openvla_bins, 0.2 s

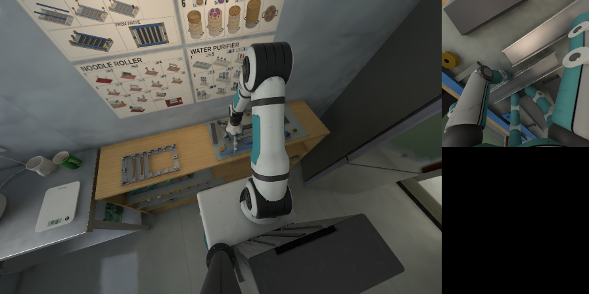R 82 -65 978, 0 51 86, 93 -31 18, 38, tips 0 -28 147, 113 -36 129, 16 21 146, -16 21 146, -113 -36 129. Base. Camera 1631, 0 -51 -86

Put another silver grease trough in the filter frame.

128 128 129 128 128 128 58 128 130 128 128 128 128 127 127 128 129 127 128 128 128 128 128 128 128
